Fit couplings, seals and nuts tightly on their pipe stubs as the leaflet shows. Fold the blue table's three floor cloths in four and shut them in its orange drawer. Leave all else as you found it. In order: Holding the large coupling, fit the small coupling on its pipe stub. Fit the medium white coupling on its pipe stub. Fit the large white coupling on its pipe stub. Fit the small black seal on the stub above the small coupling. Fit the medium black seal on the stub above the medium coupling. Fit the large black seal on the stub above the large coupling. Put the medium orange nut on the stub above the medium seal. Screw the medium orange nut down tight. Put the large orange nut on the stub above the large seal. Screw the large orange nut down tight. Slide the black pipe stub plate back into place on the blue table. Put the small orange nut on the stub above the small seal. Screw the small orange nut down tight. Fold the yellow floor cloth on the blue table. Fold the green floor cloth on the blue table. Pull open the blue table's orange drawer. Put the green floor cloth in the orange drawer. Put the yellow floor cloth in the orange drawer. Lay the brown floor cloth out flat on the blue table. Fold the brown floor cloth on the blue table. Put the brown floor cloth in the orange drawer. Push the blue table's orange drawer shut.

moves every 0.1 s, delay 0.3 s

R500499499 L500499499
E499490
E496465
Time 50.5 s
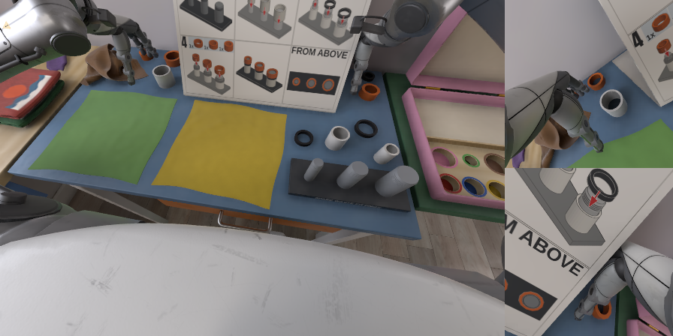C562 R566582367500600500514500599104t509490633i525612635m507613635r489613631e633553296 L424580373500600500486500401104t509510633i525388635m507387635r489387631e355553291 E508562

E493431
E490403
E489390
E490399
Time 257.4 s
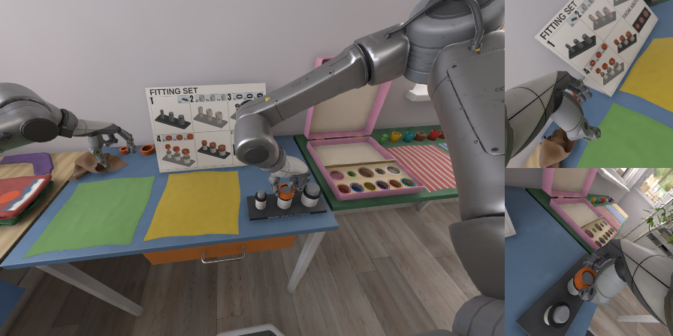C542 R524601341501600500594500533040t514522634i529577635m507579635r488546560e572508333 L395590366500600500462500407067t512490634i526407636m507407635r489456571e350545261 E492542

Rt503545482
Rt503545482
R501500499500508501500t503545482
R501500499500515501500t504545482
R501500498500520500500t504545482m499476492
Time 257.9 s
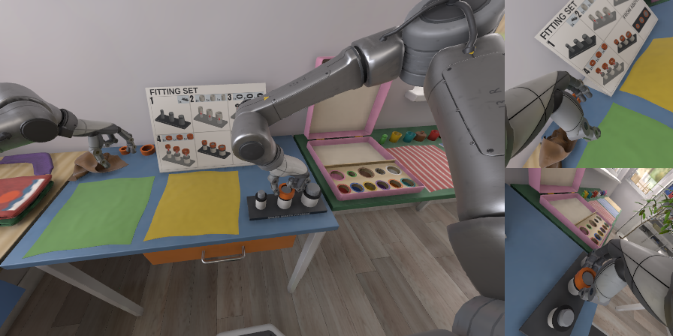C542 R524601341501600500597499526040t514522634i529578635m508580635r488546560e572509334 L395590366500600500462500407067t512490634i526407636m507407635r489456571e350545261 E492542

R501500496500521500500t504545482
R501500496500517500500t504545482m498475491
Rt504545482
Rt504545482
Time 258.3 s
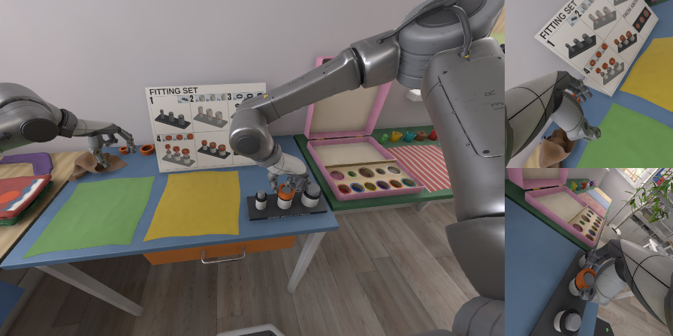C542 R524601341500600500600500508040t514523634i528576635m509581636r488546560e571510334 L395590365500600500462500407067t512490634i526407636m507407635r489456571e350545261 E492542

Rt504545482
Rt504543484i495480494m497476491
Rt501522495i497490498m498488497
Rt500499500i500499500m501500500
Ri500501500
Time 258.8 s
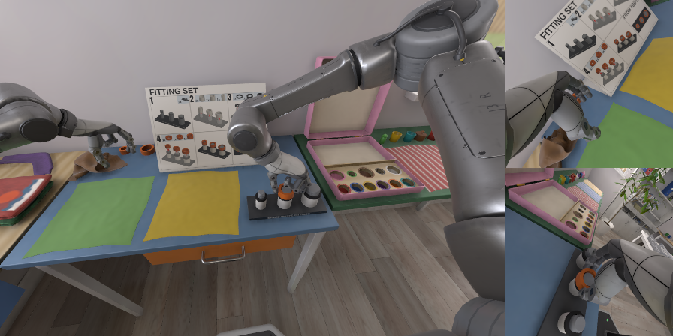C542 R524601341501600500600499499040t514523634i528576635m509581636r488546560e571511335 L395590365500600500462500407067t512490634i526407636m507407635r489456571e350545261 E492542

Rm500501500
Rt500500499i499500500
Rt500499500i499500500m500501500
Rt499495500i499504500m500505500r500499501
Rt499495500i498505499m499505499r500498505
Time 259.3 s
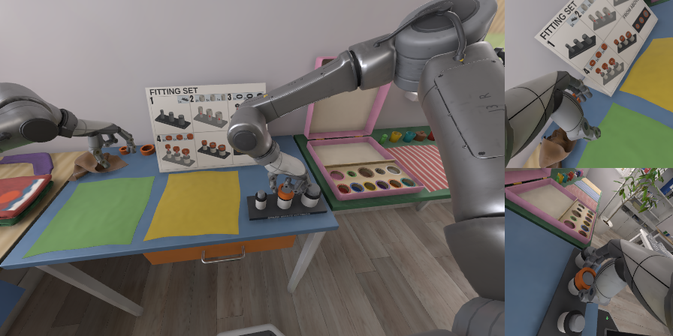C542 R524601341501600500600499497044t514520634i529579636m510583636r488546560e571512335 L395590366500600500462500407067t512490634i526407636m507407635r489456571e350545261 E492542

Rt500498500i497505499m498502499r500499507
Rt500501500i498501500m498499499r501499506
Rm499497500r501499506
Rm499497500
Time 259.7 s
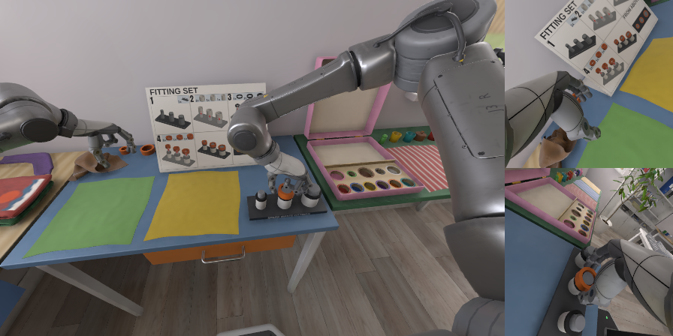C542 R524601341500600500600500497053t513516634i527584635m509587635r488545563e571512335 L395590366500600500462500407067t512490634i526407636m507407635r489456571e350545261 E492542

hold
Rr500500501
R501492499
R501482499e502488495
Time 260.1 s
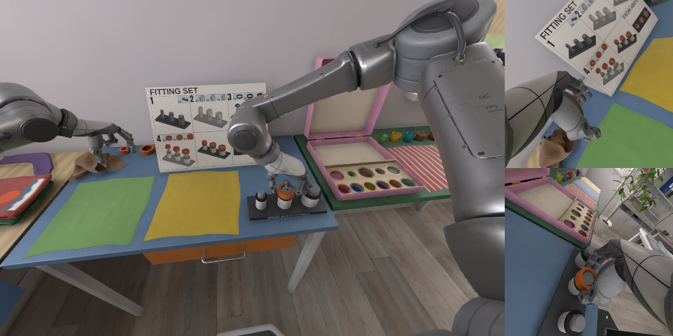C542 R524601341500600500600500497051t513517634i525584635m507584635r489544570e571512335 L395590366500600500462500407067t512490634i526407636m507407635r489456571e350545261 E492542

R503475499e505483492
R506475499500499500500
R518481500500496500500
R535489501500491500500
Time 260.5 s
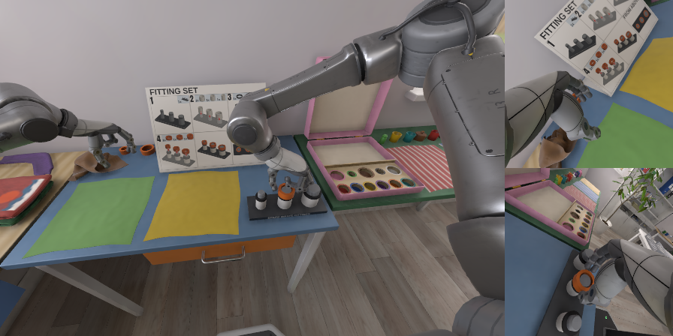C542 R524596340500600500600500497050t513517634i525584635m507584635r489544571e572509334 L395590366500600500462500407067t512490634i526407636m507407635r489456571e350545261 E492542

R547494502500488500500
R551496501500487500500
R551496501500487500500
R551497501500487499500e548497472
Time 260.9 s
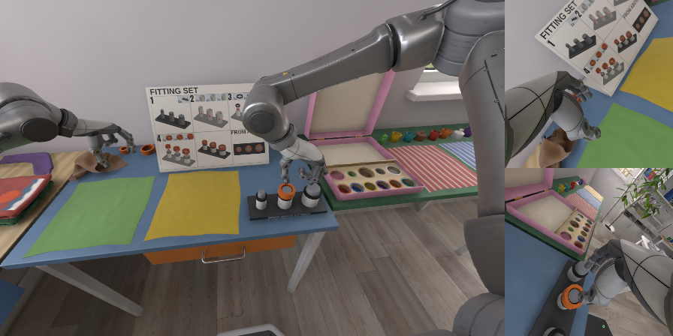C542 R534590341500600500600500506050t513517634i525584635m507584635r489544571e581504329 L395590366500600500462500407067t512490634i526407636m507407635r489456571e350545261 E492542

R551497502500487499500e547498468
R550496502500487499500
R551496501500488499500
R551497501500488500500
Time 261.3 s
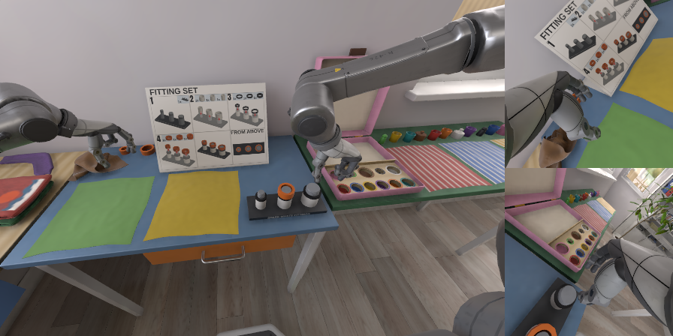C542 R555588342500600500597500525050t513517634i525584635m507584635r489544571e602503319 L394590366500600500462500407067t512490634i526407636m507407635r489456571e349545261 E492542

R551497502500487500500
R551496501501487499500
R550496501501487499500
R550497501501487499500
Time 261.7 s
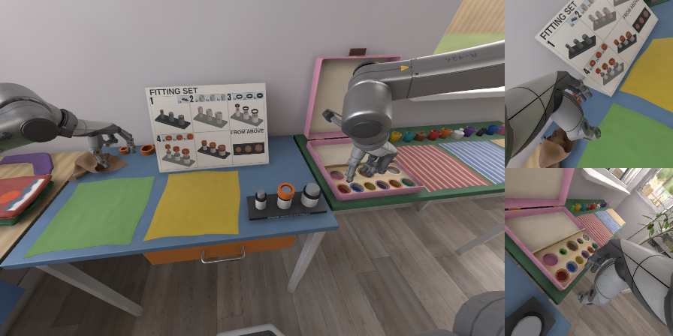C542 R576587343499600499591501542050t513517634i525584635m507584635r489544571e623505302 L394590366500600500462500407067t512490634i526407636m507407635r489456571e349545261 E492542

R551497502500487500500
R551496502500487500500
R550496502501488500500
R550496501501488499500
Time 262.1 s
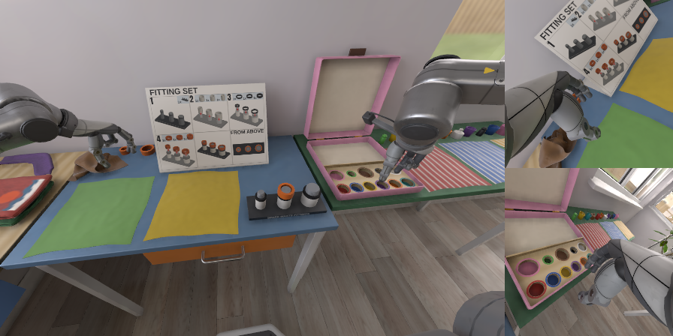C542 R596586344500600500581500559050t513517634i525584635m507584635r489544571e639512279 L394590366500600500462500407067t512490634i526407636m507407635r489456571e349546262 E492542

R550496502501487500500e510521457
R550496502501487500500e507521462
R538497501501490500500
R519499500
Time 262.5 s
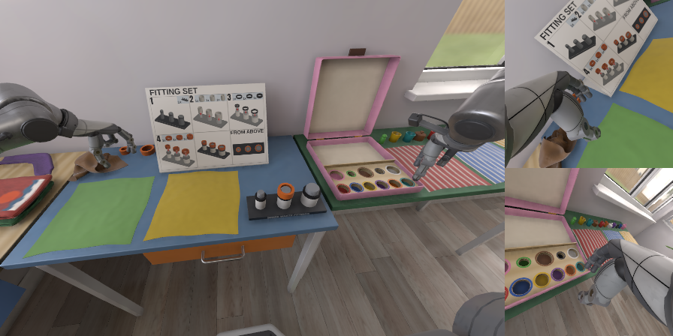C542 R617585345500600499569501573050t513517634i525584635m507584635r489544571e647521257 L394590366500600500462500407067t512490634i526407636m507407635r489456571e349546262 E492542

hold
hold
hold
hold
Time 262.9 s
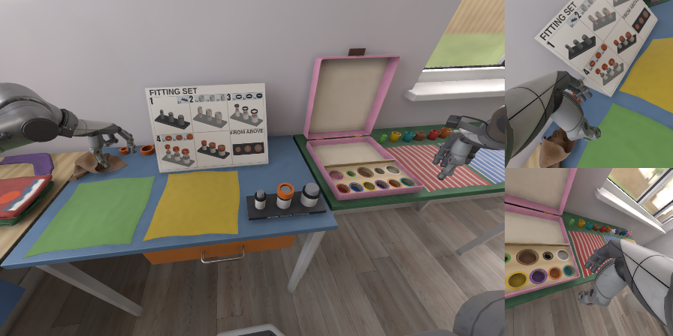C542 R630584346500600499560501580050t513517634i525584635m507584635r489544571e649527245 L394590366500600500462500407067t512490634i526407636m507407635r489456571e349546262 E492542

hold
R499498499
hold
hold
L499500501
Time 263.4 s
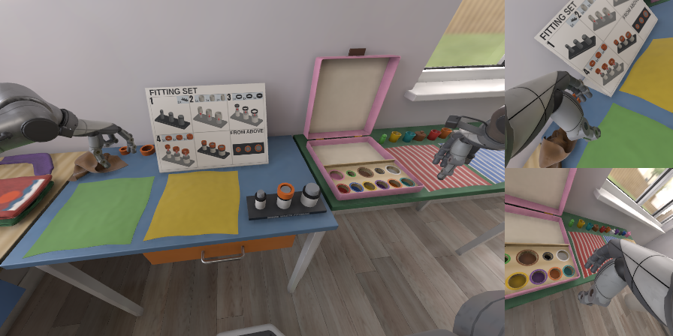C542 R630584346500600500560500580050t513517634i525584635m507584635r489544571e649527245 L394590366500600500462500407067t512490634i526407636m507407635r489456571e349546262 E492542

L497503512501502500500t500502500i500499500m500499500
L495506525502505501500
L495508532502506501500t500501500
L495508533502505501500
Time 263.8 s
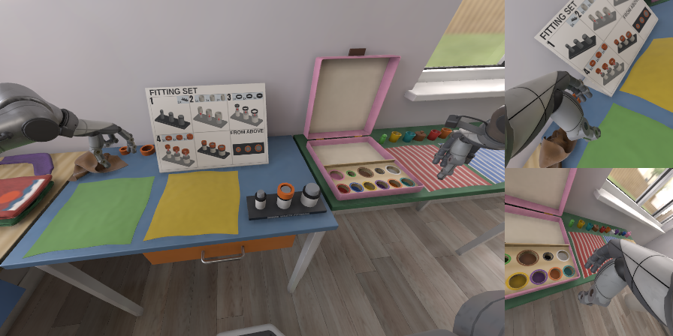C542 R630584346500600500560500580050t513517634i525584635m507584635r489544571e649527245 L394590367500600500462500407067t512490634i526407636m507407635r489456571e349546262 E492542

L494507532503505501500
L494507532503506501500e514507525
L494507532503506501500
L494507532503505501500
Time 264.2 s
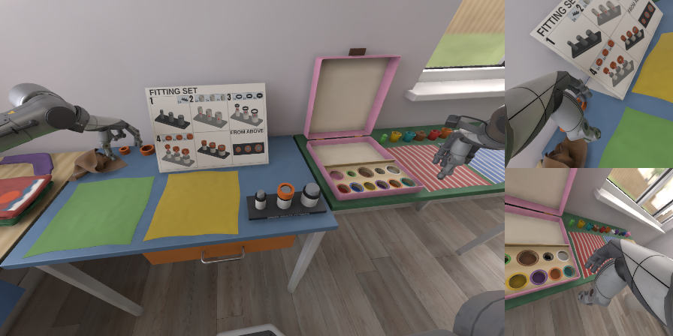C542 R630584346500600500560500580050t513517634i525584635m507584635r489544571e649527245 L392594380499600502455502411069t512492634i526406636m507407635r489456571e353550272 E492542

L494508532503505501500
L493508532504506501500
L494508531504506501500
R499499498 L494508530503505501500
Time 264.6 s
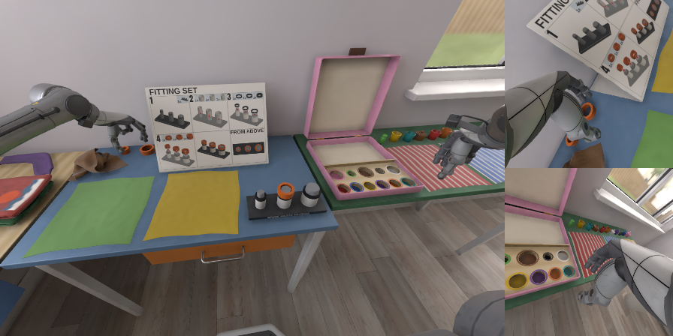C542 R630584346500600500560500580050t513517634i525584635m507584635r489544571e649527245 L389597394499600506448504415069t512492634i526406636m507407635r489456571e360553283 E492542

L496510523502503501500
L497512515502502501500
L497512509
L498513505
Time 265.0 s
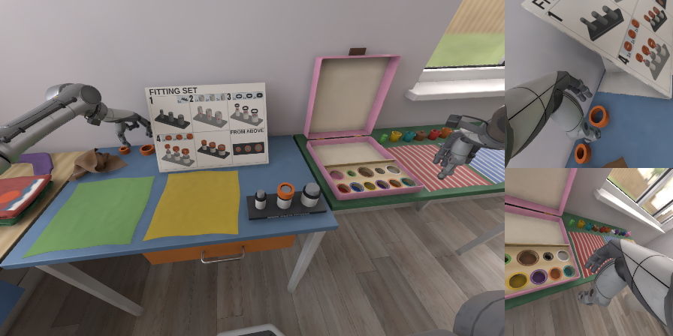C542 R629584346500600500560500580050t513517634i525584635m507584635r489544571e649527245 L387601407499600509441507420069t512492634i526406636m507407635r489456571e369557295 E492542

L499514504
L499514503
L499509501
hold
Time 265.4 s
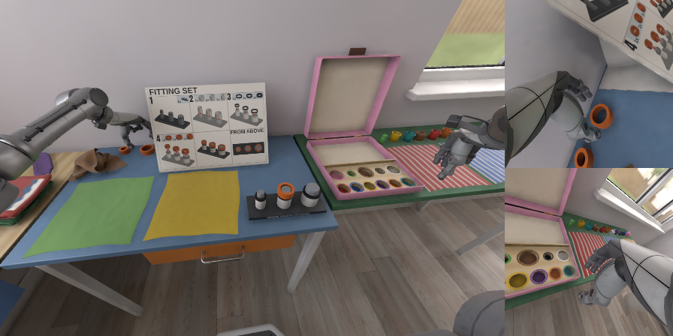C542 R629584346500600500560500580050t513517634i525584635m507584635r489544571e649527245 L386606411499599510440507421069t512492634i526406636m507407635r489456571e375559300 E492542

hold
hold
L500499499
hold
L500500499
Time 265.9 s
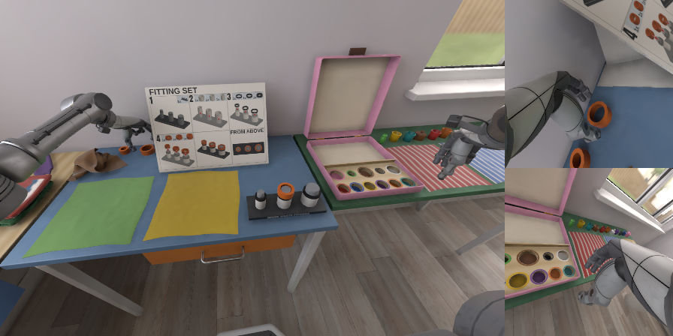C542 R629584346500600500560500580050t513517634i525584635m507584635r489544571e649527245 L386610412498599511440507421069t512492634i526406636m507407635r489456571e376561301 E492542

L501503498
L502505497
L502506497
L501507498
L500507498
L500506499
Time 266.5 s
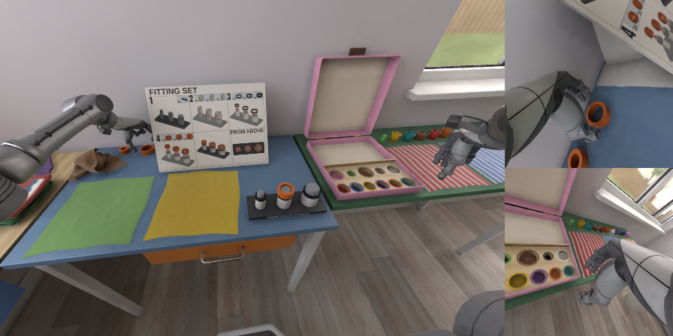C542 R629584346500600500560500580050t513517634i525584635m507584635r489544571e649527245 L387611412498599511440507421069t512492634i526406636m507407635r489456571e376562301 E492542

L500506499
L500505499
hold
hold
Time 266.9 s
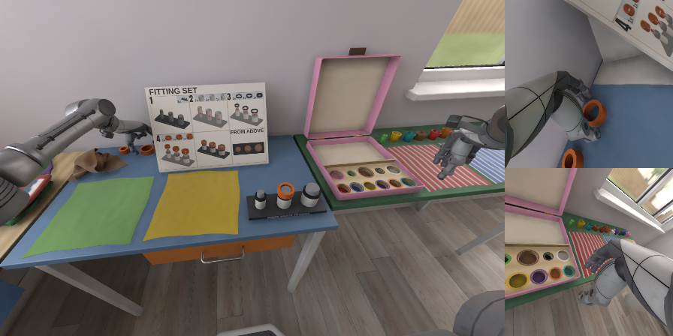C542 R629584346500600500560500580050t513517634i525584635m507584635r489544571e649527245 L387614412498599510440507421069t512492634i526406636m507407635r489456571e376564301 E492542

Lt500498500m500502500
Lt501495500i500504500m500505500
Lt501492500i500507500m500508500
Lt502490500i500510500m500510500
Lt502489500i500510500m500511500
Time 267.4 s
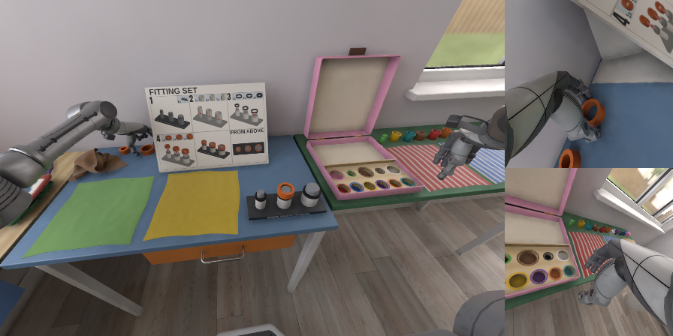C542 R629584346500600500560500580050t513517634i525584635m507584635r489544571e649527245 L387616412498599511440507421068t512491634i526407636m507408635r489456571e376565301 E492542

Lt500499500i500511499m500503500
Lt500493499i499504499m500503499
Lt502473495i499510498m500511497r500500498
Lt505456487i498517496m500518494r500500497
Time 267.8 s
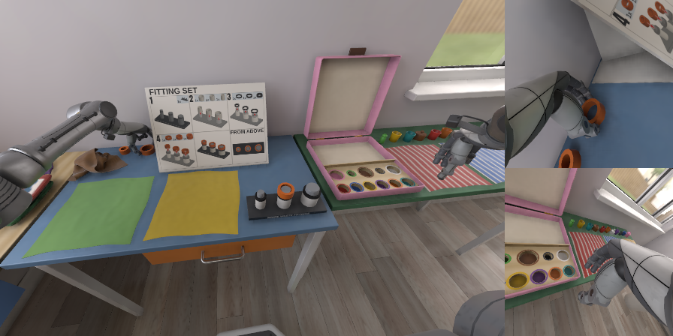C542 R629584346500600500560500580050t513517634i525584635m507584635r489544571e649527245 L387616412498599511440507421051t513484634i526417636m507416636r489456571e376565301 E492542

Lt505454484i498522495m499521493r500500497
Lt505453483i497525494m499524492r500500497
Lt505454484r500500497
Lt505454484r500499497
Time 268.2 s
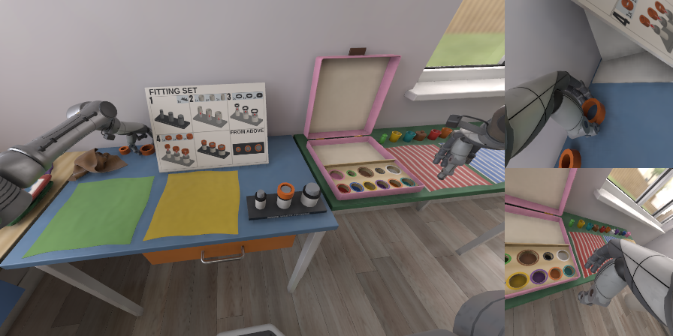C542 R629584346500600500560500580050t513517634i525584635m507584635r489544571e649527245 L387616412498599511440507421048t513482634i526418635m507417635r489456568e376565301 E492542

Lt505454483r500499497
Lt505453483r500499497
Lt505454483r500499497
Lt505454483
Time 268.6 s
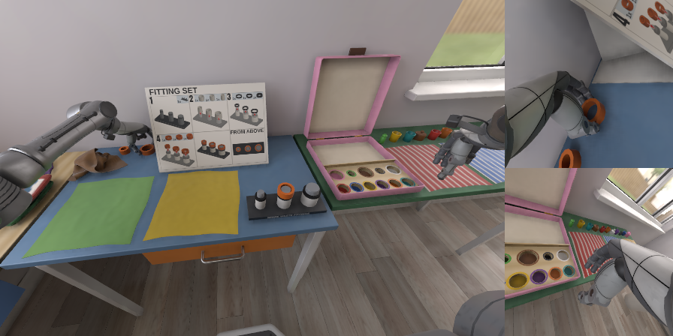C542 R629584346500600500560500580050t513517634i525584635m507584635r489544571e649527245 L387616412498599511440507421048t513482634i526418635m506417635r489456565e376565301 E492542

Lt505454483r500499498
Lt505454483r500499499
Lt505454484
Lt505454484
Lt505455484
Lt505455484i497524494
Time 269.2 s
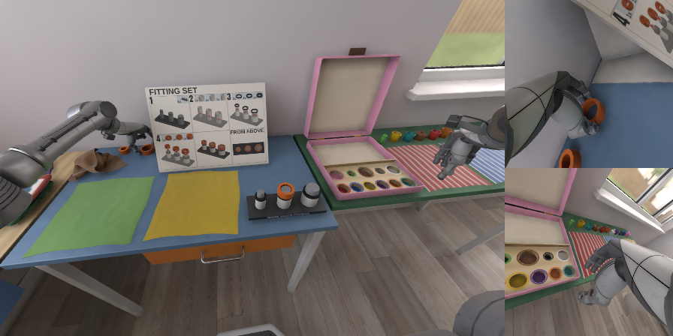C542 R629584346500600500560500580050t513517634i525584635m507584635r489544571e649527245 L387616412498599510440507421048t513481634i526418635m506417635r489454560e376565301 E492542

Lt505455484m500523492
Lt505455484
Lt504455484
Lt504456484
L500500498t504456484
Lt504455484
Lt505455484
Lt505455484
Lt505455484
Lt505455484
L500495497t505455484
L500486494t505455484e495492498
L500479493t505455484e493488496
L501476492t505455484
